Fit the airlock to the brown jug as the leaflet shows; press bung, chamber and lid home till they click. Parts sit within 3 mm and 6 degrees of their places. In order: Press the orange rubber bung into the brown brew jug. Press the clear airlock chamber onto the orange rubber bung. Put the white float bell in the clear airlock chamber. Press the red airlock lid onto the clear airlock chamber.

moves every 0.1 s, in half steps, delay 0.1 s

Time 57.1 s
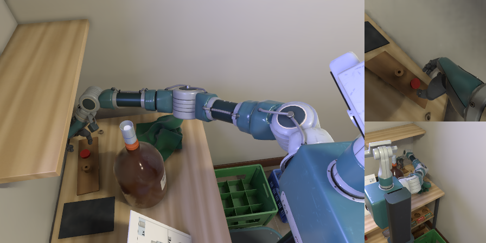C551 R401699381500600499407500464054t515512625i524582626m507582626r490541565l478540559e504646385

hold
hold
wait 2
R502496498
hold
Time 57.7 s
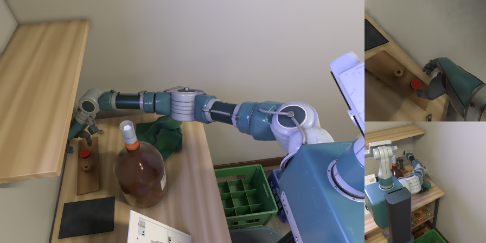C551 R400701381500600500407499464054t515512625i524582626m507582626r490541565l478540559e504647384

hold
R504496498
hold
hold
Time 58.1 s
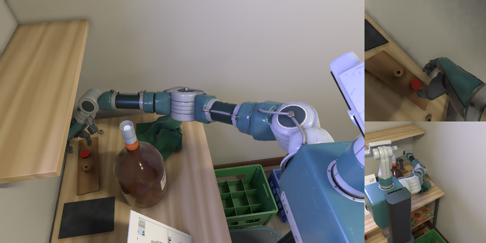C551 R400701381500600500407499464054t515512625i524582626m507582626r490541565l478540559e503647383

R506516500
R506536500
R506544500500500498500
R504538500
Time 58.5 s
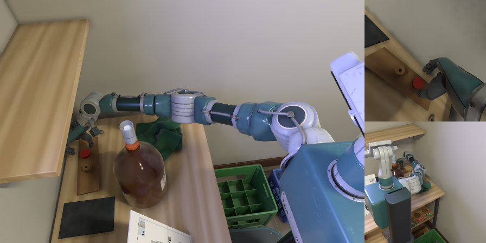C551 R400706381500600500407500464054t515512625i524582626m507582626r490541565l478540559e503648382

R504528496
R504520498
R504512498
R504506498
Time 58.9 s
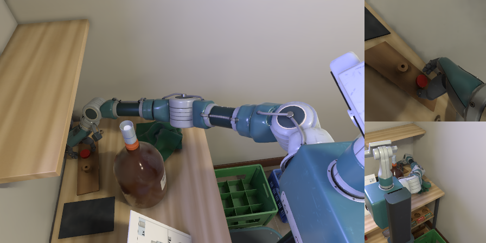C551 R401712381501600500407500464054t515512625i524582626m507582626r490541565l478540559e502650379

hold
R504498498
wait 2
Rt500504500i500497500m500497500
Rt500507500i500495500m500495500
Rm500495500
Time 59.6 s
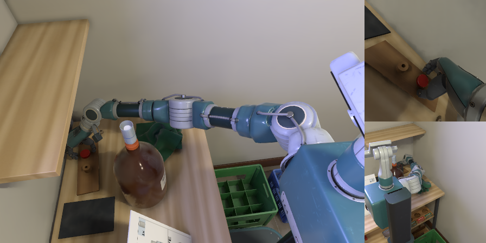C551 R401713381501600500407500464053t515513625i524581626m507581626r490541565l478540559e502650379

Rt500505500i500495500m500494500
Rt500505500i500494500m500494500
Rt500505500i500494500m500494500
Rt500505500i500494500m500494500
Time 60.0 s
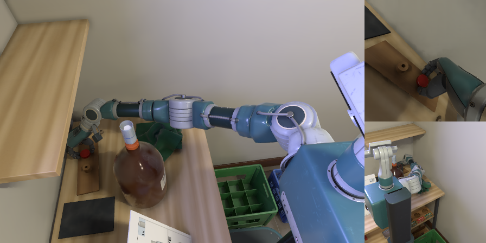C551 R401713381501600500407500464039t515520625i524574626m507574626r490541565l478540559e502650379

Rt500501500i500494500m500499500
Rt500502499i500498499m500498499
Rt501516496i499494498m499493497r500500499l500500499
Rt503529491i498489496m499487495r500500497l500500497
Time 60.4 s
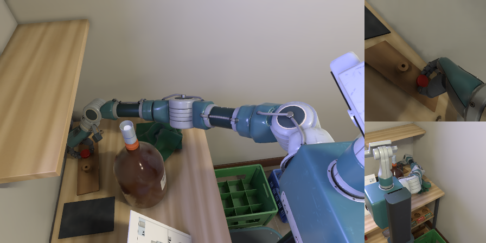C551 R401713381500600500407500464034t515521625i524569626m507571626r490541565l478540559e502650379

Rt504537486i498483495m499483493l501500497
R504494498t504534487m500483494r500500497
R504482498t504533488r500500497l501501498
R506464498i497482495l501501498
